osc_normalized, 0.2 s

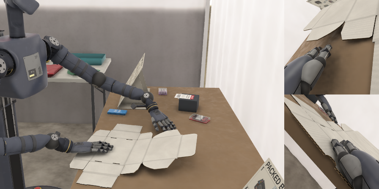R 450 -90 726, 37 21 -90, 74 52 42, 30, tips 56 104 74, 28 144 95, 4 154 101, -18 145 97, -40 123 85. L 698 221 748, 22 -16 -96, -67 69 -27, 29, tips 55 -104 74, 27 -143 97, 4 -153 102, -18 -144 98, -40 -123 85. Base. Camera 1026 -1304 1516, -26 91 -33, 96 27 1

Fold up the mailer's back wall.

[0.000, 0.000, 0.000, 0.000, 0.000, 0.000, 0.40, -0.010, 0.005, 0.002, -0.006, -0.002, 0.008, -0.001, -0.006, 0.003, 0.000, 0.000, 0.000, 0.000, 0.000, 0.000, 0.053, -0.123, -0.017, 0.007, -0.037, -0.027, 0.39, 0.000, 0.000, 0.000, 0.000, 0.000, 0.000, 0.000, 0.000, 0.000, 0.000, 0.000, 0.000, 0.000, 0.000, 0.000, 0.000, 0.000, 0.000]
